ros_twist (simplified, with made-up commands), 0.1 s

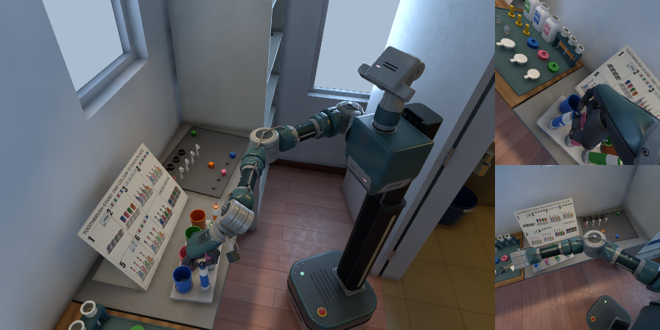R 689 126 149, -1 -1 -100, 98 -21 0, 7, tips 17 31 107, 18 61 108, 7 45 62, -10 43 56, -22 42 51. Base. Camera 749 643 1002, -26 -70 -66, -94 33 2

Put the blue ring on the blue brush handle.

twist: {linear: {x: -0.004, y: -0.005, z: -0.017}, angular: {x: 0.00, y: 0.00, z: 0.00}}
gripper: {position: 0.000}
thumb: {thumb_x: 0.016, thumb_y: 0.001, thumb_z: 0.001}
index: {index_x: 0.000, index_y: 0.000, index_z: 0.000}
middle: {middle_x: 0.000, middle_y: 0.000, middle_z: 0.000}
ring: {ring_x: 0.000, ring_y: 0.000, ring_z: 0.000}
little: {little_x: 0.000, little_y: 0.000, little_z: 0.000}
cmd_vel: {linear: {x: 0.000, y: 0.000}, angular: {z: 0.00}}
